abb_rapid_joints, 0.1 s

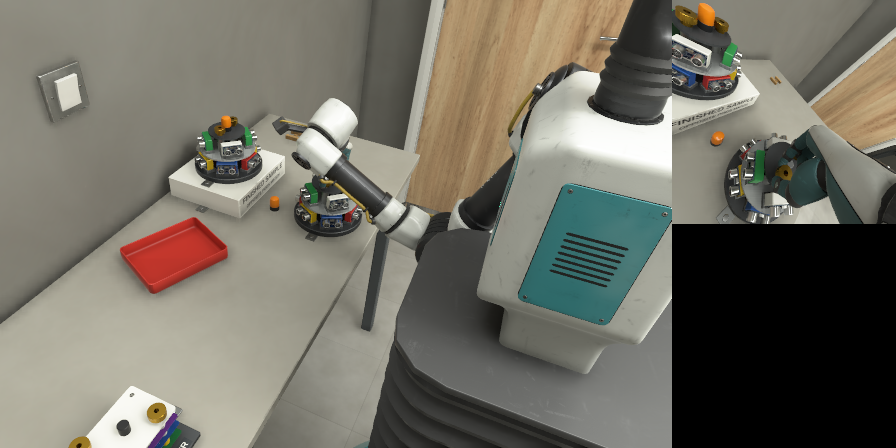R joints 17 4 105 -32 -104 58, 440 -344 123, 0 0 -100, 32 -95 0, 5, tips 15 33 124, 17 61 125, 7 45 62, -10 42 56, -22 41 51. Torso joints 378. Base. Camera 107 518 737, 25 -74 -63, -92 -38 7
MoveAbsJ [16.8,3.5,105.2,-32.3,-104.5,58.0], vmax, fine, tool0;
g_MoveTo 5.4;
Set_thumb [15.3,32.7,123.9];
Set_index [16.7,61.3,125.3];
Set_middle [6.7,44.9,62.4];
Set_ring [-10.5,42.0,56.2];
Set_little [-22.0,41.5,50.9];
Set_torso [377.8];
Set_base [0.0,0.0,0.0];

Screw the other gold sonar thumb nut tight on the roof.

MoveAbsJ [16.1,3.9,106.1,-31.3,-103.9,56.5], vmax, fine, tool0;
g_MoveTo 0.0;
Set_thumb [15.4,35.7,123.0];
Set_index [17.1,57.8,124.3];
Set_middle [6.6,44.9,62.8];
Set_ring [-10.7,42.2,56.0];
Set_little [-21.5,41.4,50.9];
Set_base [-0.1,0.1,0.0];
